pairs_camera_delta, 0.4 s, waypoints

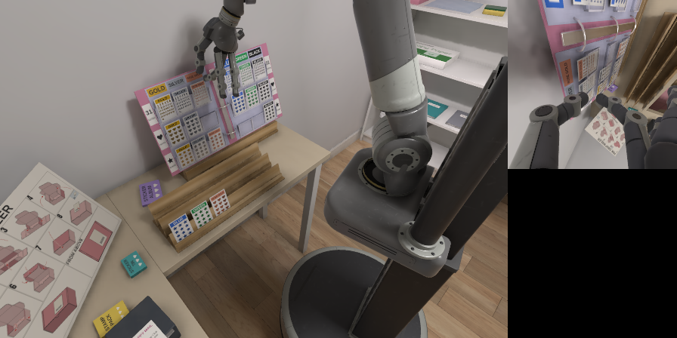R -161 -317 957, -48 64 60, 64 73 -25, 12, tips 0 -19 176, 30 125 157, 0 16 178, -30 125 157. Base. Camera 1558, -3 -73 -68

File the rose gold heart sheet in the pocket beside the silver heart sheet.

position x=+22 y=+160 z=-28 rotation rx=-8.5 ry=+5.9 rz=-5.3 grip=-1 thumb thumb_x=+0 thumb_y=+0 thumb_z=+0 index index_x=+0 index_y=+0 index_z=+0 middle middle_x=+0 middle_y=+0 middle_z=+0 ring ring_x=+0 ring_y=+0 ring_z=+0 | base forward=+0 left=+0 turn_left=+0.0
